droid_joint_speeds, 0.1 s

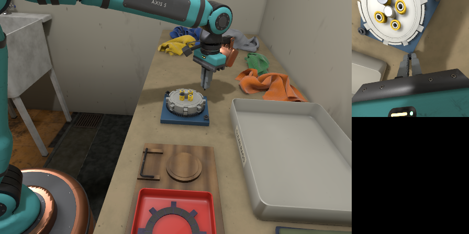R joints -3 14 92 0 74 -11, 790 35 77, 0 0 -100, -23 97 0, 8. Camera 421 -573 460, 31 73 -61, 93 -37 4

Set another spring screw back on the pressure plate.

[0.02, -0.04, -0.11, -0.01, 0.14, -2.02, 1.00]
